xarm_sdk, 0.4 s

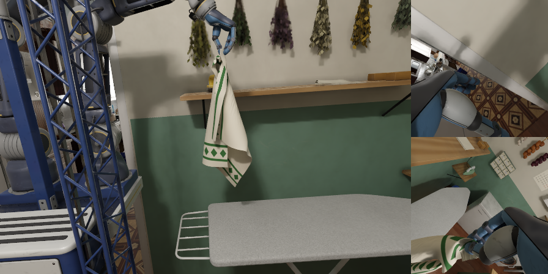R 169 -582 1559, 0 0 -100, 0 -100 0, 0, tips 12 26 103, 17 36 103, 4 35 104, -11 39 102. L 523 -27 1675, 0 0 -100, -100 0 0, 81, tips 13 10 103, 18 -89 104, 3 -89 105, -11 -90 102. Camera -562 -507 1470, 97 1 -24, -1 -100 -7
right.set_servo_cartesian([169.3, -582.3, 1558.6, -179.9, 0.0, -0.1])
right.set_gripper_position(0)
right.move_thumb(12.2, 26.2, 103.4)
right.move_index(17.4, 35.9, 103.2)
right.move_middle(3.7, 35.0, 103.6)
right.move_ring(-10.9, 38.5, 102.3)
left.set_servo_cartesian([522.8, -27.0, 1675.1, 179.9, 0.0, -90.0])
left.set_gripper_position(850)
left.move_thumb(12.6, 10.3, 103.3)
left.move_index(17.8, -89.0, 104.3)
left.move_middle(3.4, -89.5, 105.3)
left.move_ring(-10.6, -90.1, 102.1)

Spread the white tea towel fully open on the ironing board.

right.set_servo_cartesian([169.3, -582.3, 1558.8, -179.9, 0.0, -0.1])
right.move_thumb(18.0, 61.1, 84.4)
right.move_index(13.9, 16.7, 91.3)
right.move_middle(4.9, 26.5, 98.2)
right.move_ring(-10.9, 39.0, 102.2)
left.set_servo_cartesian([522.6, -27.2, 1675.2, 180.0, 0.0, -90.0])
